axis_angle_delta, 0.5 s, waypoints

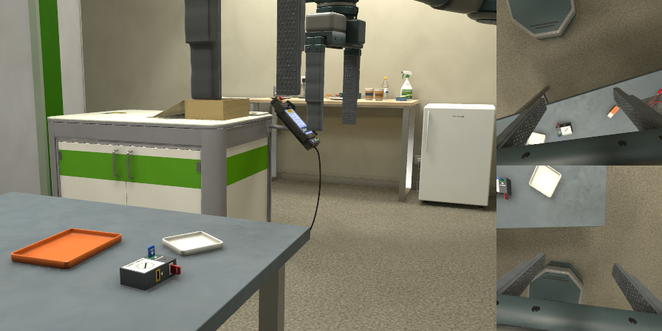R 661 -151 216, 0 0 -100, 0 -100 0, 128. L 571 240 279, 0 0 -100, 0 100 0, 128. Camera 312 647 285, 54 -83 -17, -84 -54 0

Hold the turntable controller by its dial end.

right position: 0.5 1.4 -0.4; rotation: -0.28 -0.96 -0.02 0.6
left position: 2.1 -0.2 -1.5; rotation: -0.28 0.28 0.92 5.7
